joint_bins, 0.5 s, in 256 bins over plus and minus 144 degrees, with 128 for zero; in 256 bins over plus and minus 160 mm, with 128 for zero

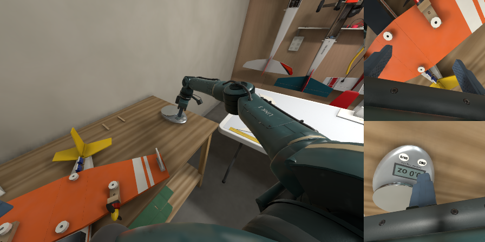R joints 88 27 -106 32 116 -70 -53, 661 -312 61, 15 20 -97, -81 59 0, 0. L joints -32 129 35 117 118 -73 -9, 391 270 209, 1 0 -100, 81 59 1, 107. Torso joints 374. Base. Head -27 38. Camera 106 -39 495, 70 -36 -62, -46 -89 0

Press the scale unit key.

127 128 128 128 128 129 128 2 128 128 128 128 128 128 128 247 128 128 128 128 128 128
